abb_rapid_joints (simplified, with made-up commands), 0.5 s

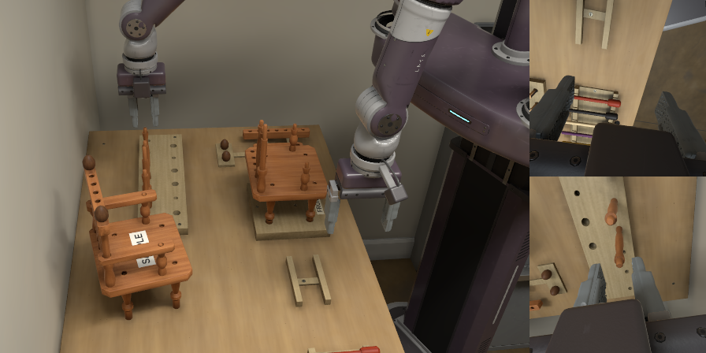R joints 26 67 7 59 0 47 -92, 536 -419 178, -1 1 -100, 91 -41 -1, 31. L joints -19 27 33 108 1 11 -96, 362 83 204, 1 0 -100, -91 42 -1, 90. Torso joints 872. Base. Camera 970 667 925, -45 -65 -61, -84 53 6
T_ROB_R: MoveAbsJ [25.7,67.4,7.3,59.0,0.0,47.0,-91.6], v10, fine, tool0;
T_ROB_R: g_MoveTo 31.4;
T_ROB_L: MoveAbsJ [-19.3,27.1,33.0,108.4,0.6,11.1,-96.0], v10, fine, tool0;
T_ROB_L: g_MoveTo 90.0;
Set_torso [872.5];
Set_base [0.0,0.0,0.0];

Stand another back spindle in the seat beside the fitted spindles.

T_ROB_R: MoveAbsJ [25.7,71.1,7.4,56.5,-0.1,45.4,-91.4], v40, fine, tool0;
T_ROB_L: MoveAbsJ [-19.3,27.2,32.9,108.3,0.5,11.2,-95.9], v10, fine, tool0;
Set_base [0.1,0.0,0.0];
